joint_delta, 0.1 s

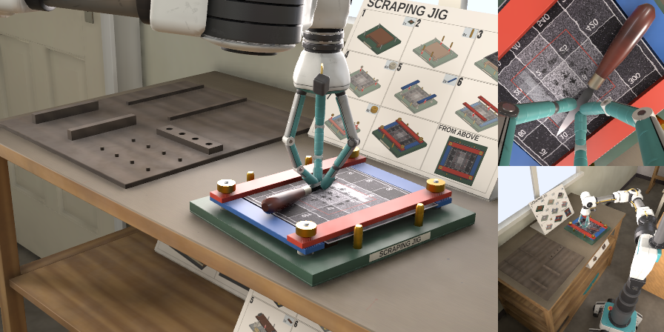R joints 76 77 -82 108 85 -86 -55, 488 -481 51, -3 -1 -100, 6 100 -1, 4, tips 0 -13 199, 2 4 198, -7 4 198. Torso joints 374. Base. Camera -528 -984 508, 79 49 -36, 52 -85 0

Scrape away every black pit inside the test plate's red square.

R487550504464523526688496t500507499i495495498m505498499 B500500500
